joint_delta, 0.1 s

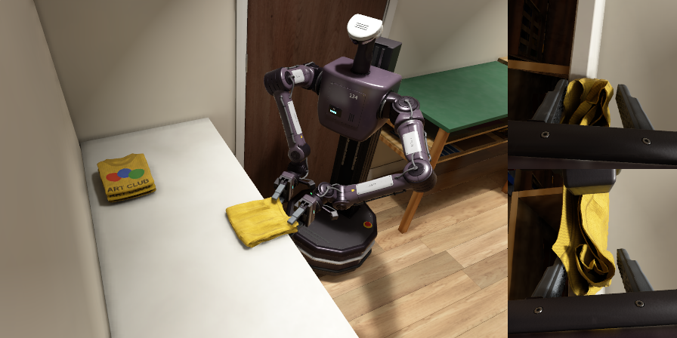R joints 110 -6 -145 99 -26 -73 84, 613 36 809, 97 22 -9, 9 2 100, 56. L joints 72 40 -114 97 52 -54 -25, 667 150 809, 100 3 -9, 9 0 100, 56. Torso joints 552. Base. Camera 1422 605 1753, -60 -50 -62, -66 75 3

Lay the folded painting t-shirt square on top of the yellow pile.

R500503505504497498498490 L501504500506501499499490
